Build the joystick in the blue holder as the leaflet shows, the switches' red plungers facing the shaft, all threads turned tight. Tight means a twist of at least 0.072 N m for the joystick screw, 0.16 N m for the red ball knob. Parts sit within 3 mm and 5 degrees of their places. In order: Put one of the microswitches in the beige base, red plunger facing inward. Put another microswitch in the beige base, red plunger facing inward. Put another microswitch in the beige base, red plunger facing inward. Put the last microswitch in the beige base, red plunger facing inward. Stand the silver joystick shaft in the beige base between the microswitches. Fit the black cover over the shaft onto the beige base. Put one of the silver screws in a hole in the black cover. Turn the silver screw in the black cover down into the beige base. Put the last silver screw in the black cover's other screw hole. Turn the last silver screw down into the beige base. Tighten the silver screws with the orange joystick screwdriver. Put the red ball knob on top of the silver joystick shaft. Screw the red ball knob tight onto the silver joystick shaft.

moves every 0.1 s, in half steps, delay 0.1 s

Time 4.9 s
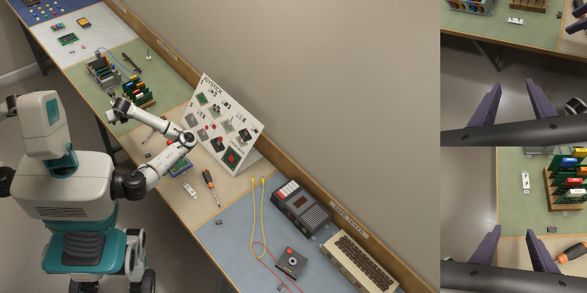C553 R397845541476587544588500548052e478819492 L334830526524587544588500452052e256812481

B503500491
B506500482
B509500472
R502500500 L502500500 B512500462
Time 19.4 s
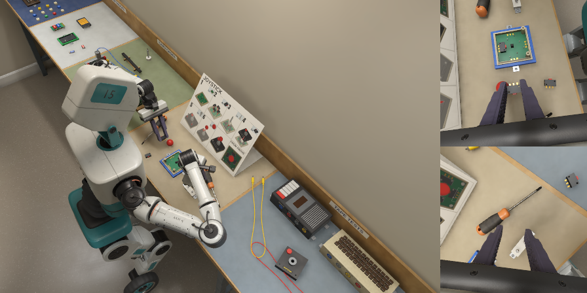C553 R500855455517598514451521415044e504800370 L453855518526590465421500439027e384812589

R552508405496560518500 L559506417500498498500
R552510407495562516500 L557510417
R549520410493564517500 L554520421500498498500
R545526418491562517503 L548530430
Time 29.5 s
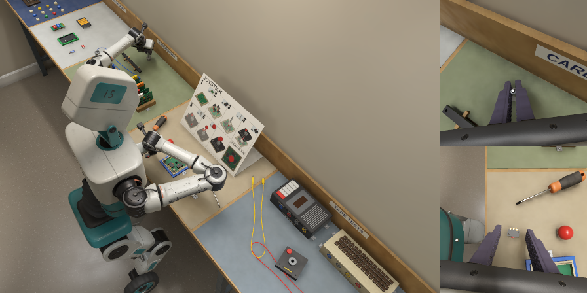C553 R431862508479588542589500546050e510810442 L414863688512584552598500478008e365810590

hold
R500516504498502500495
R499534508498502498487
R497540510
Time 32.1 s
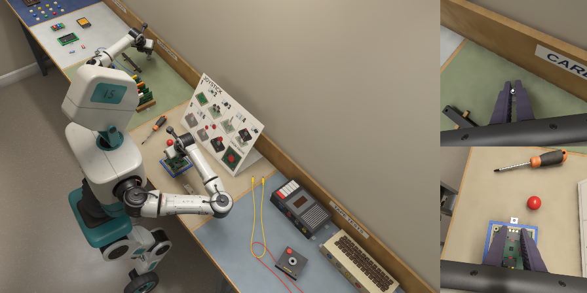C553 R461864505471589536579500562026e515815415 L414863688512584552597500478008e365810590

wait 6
R500500502
hold
hold
R500510500
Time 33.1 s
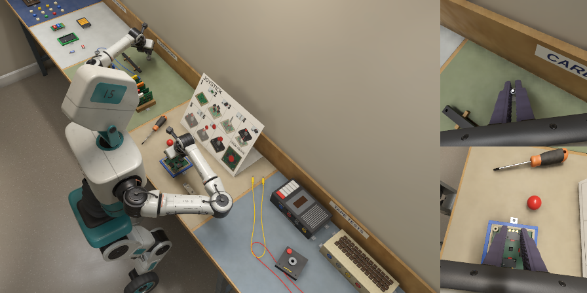C553 R461864505472589536579500562026e515815415 L414863688512584552597500478008e365810590

R498518500
R498520500500498500500
R500514500500498500510
R500508502500500500508
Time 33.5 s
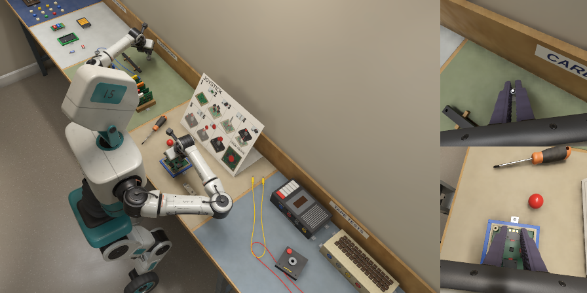C553 R460867505471589536578500562026e515817415 L414863688512584552597500478008e365810590

hold
hold
hold
hold
R500480500 L501484492500502500500
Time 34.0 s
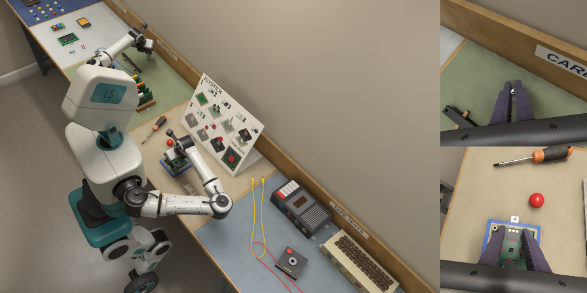C553 R460868505471589536578500562034e515817415 L414863688512584552597500478008e365810590

R506460496498502500507 L506464479500506500500
R526452476496510500500 L514452449498508500500
R550458452494518499513 L523456420498512500500
R567468434492522499500 L528466403498512500500
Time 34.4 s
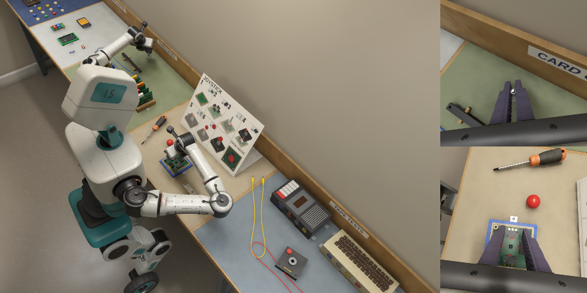C553 R463861503473589535580501560035e516814413 L416857683514585551597500474008e360808589

R574480428492524501506 L529476395496512500500
R578488425492522501500 L531482393496512500500
R580492423492522499506e478484404 L531486393496512500500
R580494423494522499500 L531490393496512502500e475496494
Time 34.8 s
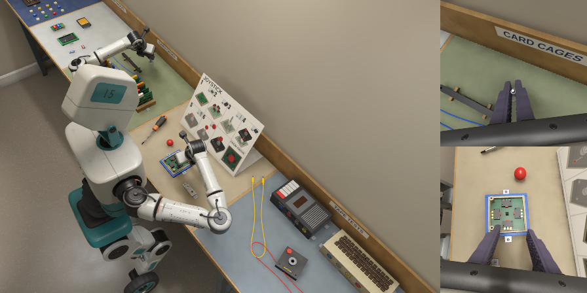C553 R479856488479591535589504545053e514810394 L422851661518585550594500466008e349807587

R578496423494522499506 L531492393498512502500e482494496
R578498423494522499500 L531492393498510500500e486494497
R578498423494520499506 L529496393496510500500e494498499
R580498425494520499500 L531496393496510500500e500498500
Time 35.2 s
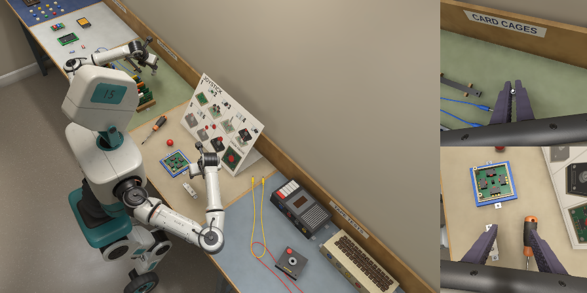C553 R498855469486593534596505527072e504807371 L430849635522585547590501457008e344806585

R580498425494522499505 L531498393498510500500e508500503
R578500425496522498500 L531498393498512500500e517500507
R578500423496522498506 L531498393498512500500e525500510
R580500423496522498500 L533498393498510500500e535498513
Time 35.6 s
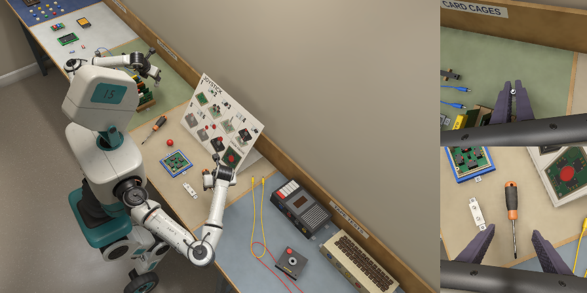C553 R515855452492594533599505512083e496806360 L437848612525586544586500450008e347806586

R580500423496520496506 L531498393498510500500e543498514
R578502423498520496500 L531500393500510500500e553500516
R578502423498522498505e485502485 L531502393500510500500e563498513
R580502423498522498500 L531502395498510500500e573496512
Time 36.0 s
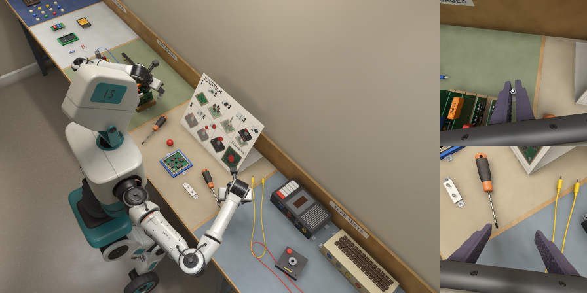C553 R533855436498595532600504496094e490806354 L444848588529586543582500443008e359806589

R578502425498522498506 L531500395498510500500e585496509
R578500425498522498500 L529500393500512500500e595498504
R580502423498522496506 L529502393500512500500e600490498
R580502423498522496500 L531504395498510500500e605472487
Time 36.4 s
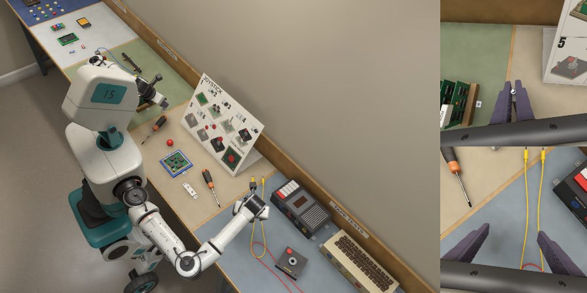C553 R548855421503595531598503481099e489806353 L450848568532586540578500438008e373805590

R578502423500522498506 L531502395498510500500e606448475
R578504423500522498500 L531502393500512500500e605430463
R580504425500522496506 L531504393500512500500e600426453
R580504425500522496500 L529506393500510498500e597428440
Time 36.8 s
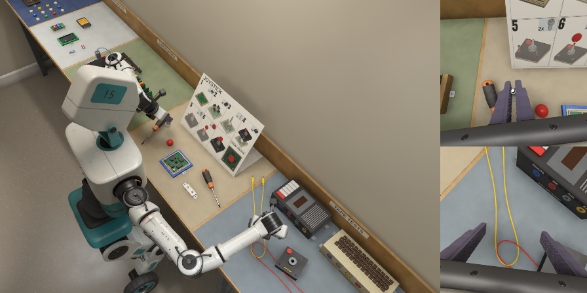C553 R565855404509595530594502465111e491806355 L456849545535585538573500432008e397795585

R580504425500522496505 L529506395500510498500e594442430
R578506427500522496500 L531508395500512500500e592466426
R575508432502522496503 L531510395498512500500e588488420
R558512447500518496500 L529516397500512498500e581500419
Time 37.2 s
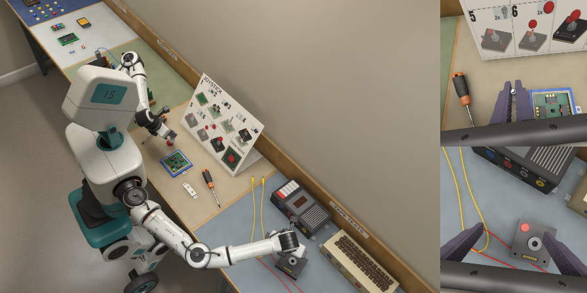C553 R582856388515594529587501450122e498806363 L463850522539585536567501426008e419782570

R539512467500514496500 L526520405500512498500e568506422
R521506484 L518524432500510498500
L511526461
L505518484
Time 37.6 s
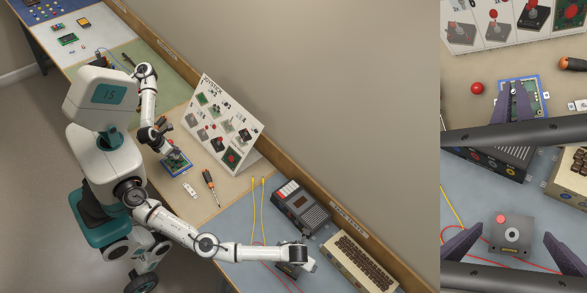C553 R591859380519594529581501442125e504806371 L469854503542584534562501421008e434783554

L502506496498502500500
hold
hold
hold
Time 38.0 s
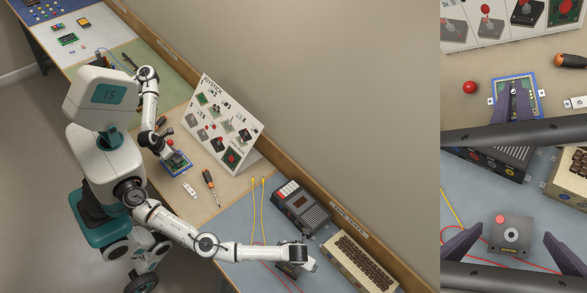C553 R591859380520594528581500442125e504805370 L470857501543585532560500420008e435785553

R494512495 L496506500
R487524493500502500496 L494512501
R492534497 L496514498
R500540504500500500494 L500510498502502500500
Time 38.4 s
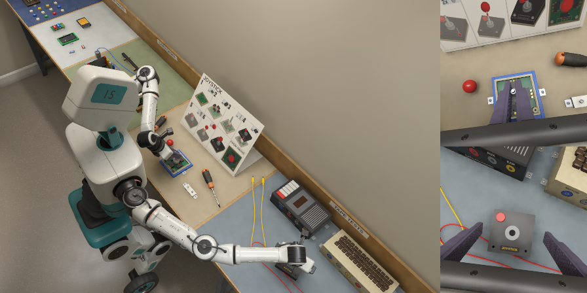C553 R590862379520594528581500441125e502808367 L469858501543585532560500420008e436786552

R505538508 L502506498500514500500
R504530506 L502502498500528500500
R502516504500500500460 L502502496500538500500
R500506502500500500460 L502504496500544502500
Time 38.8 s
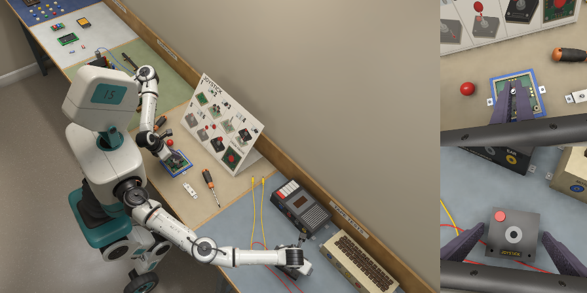C553 R590869380520594528581500441119e502809368 L469859500546584528552500415008e434786555

R500500500500500500460 L502504496500546502500
R500500498500500500490 L502504496500546502500
R502500500500500500490 L499504494500546502500e458504546
R502500500500500500490 L499504494500544500500
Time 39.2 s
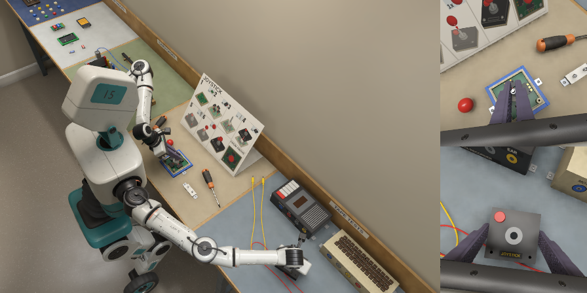C553 R590869380520594528581500442097e502809368 L470859499553585509517500401008e424787567

L499504494502544500500
L499504494502546500500
L498504494500546502500
L498504496500546502500e451508534
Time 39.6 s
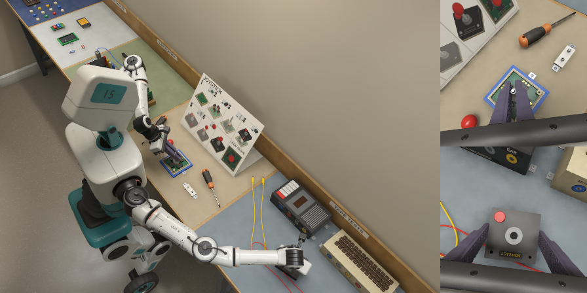C553 R590869380520594528581500442097e502809368 L470859498554584494488500401008e417789574

L498504496500544500500
L498504496500544500500
L496504494502546500500
L496504496502546500500
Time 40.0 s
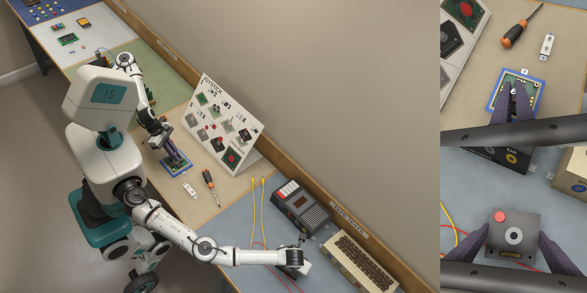C553 R590869380520594528581500442097e502809368 L469859496547584474452499412008e405792582

L496502496500544500500
L496502496500544502500
L496500496500540500500
L496500498500532500500e496506502
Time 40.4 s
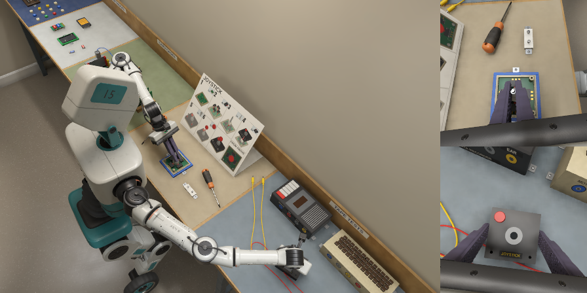C553 R591869380520594528581500442097e502809368 L468859495535585460426499433008e401795584

L498502500
L500506500502498498500
L502510500502490498500
L502508500500490500500
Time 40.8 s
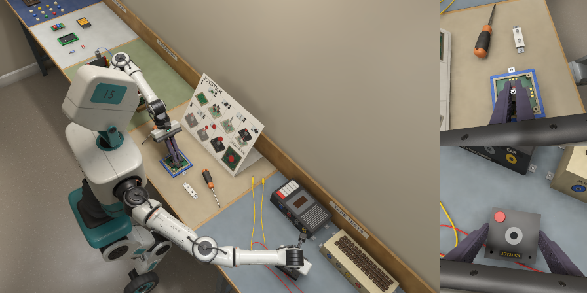C553 R590869380520594528581500442097e502809368 L468860495533584458421500439008e401794584

hold
L500502500500496500500
L500502500500498500500
hold
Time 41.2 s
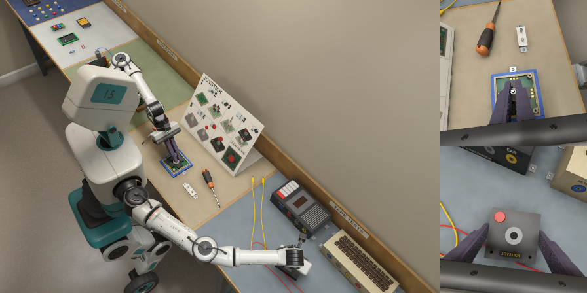C553 R590869380520594528581500442097e502809368 L468861495535584459424500435008e402794584

R498498500 L498502500500500500523
R498480500500502500500
R494456504
R480432522500504500500
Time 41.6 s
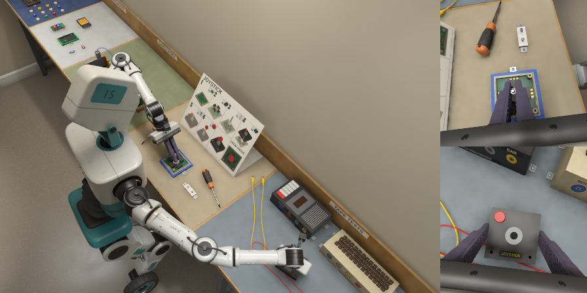C553 R590868380520594528581500441097e502809367 L468861495535584459424501435008e402794584

R465422537 L500502500
R448428551500504500500
R435444562502506502500 L500496500500498502500
R428460570502506502500 L500478502500492504500
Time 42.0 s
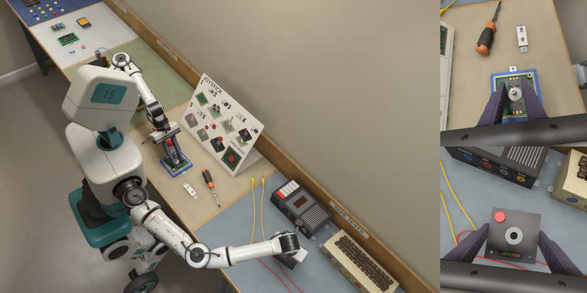C553 R583853387522594526579499438097e496806360 L468861495535584459424500435031e402794584

R426470574502504502500 L501454506501482506503
R424476577502502502500 L497428514501468512500e493442489
R422482577502504502500 L496410522503456516506e491424483
R422488577500504502500 L491404537503448516500e477426484
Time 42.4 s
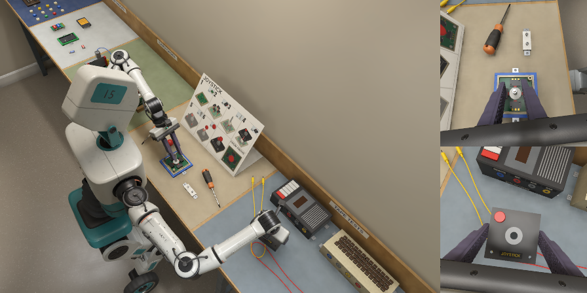C553 R567845402523594525576499435097e488805352 L468852497535586464434496425031e401787582

R422492577500504502500 L485412555503442514500e463434487
R422494579 L480426576503440512500
R422496579502502502500 L475440588503440510505
R422500579502504504500 L472460599502442506500
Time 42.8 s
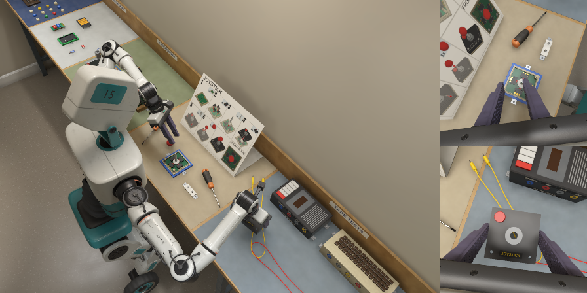C553 R548843421524594524574499432097e486805351 L464831511538591484476493403043e390772580

R422500577 L471478605502446504500
R420500577500502502500 L469494609502450502500
R420500577500504500500 L467504609502452500504e425520514
R422500575502504502500e539494537 L467514609502450498500e427526512
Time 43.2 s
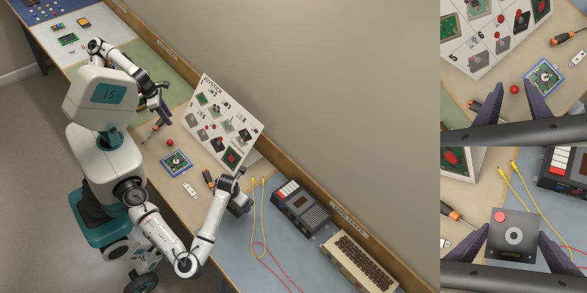C553 R533843435524594524572499431097e490805354 L458827531539592499512493401042e378774583

R422500573502504502500e544490546 L469524605501446494500e435536512
R422500573500504502500e551490558 L474540595503444492500e447536511
R420500573500504502500e554486572 L479554580503446490503
R420500573500504502500e557488584 L486554549501458492500
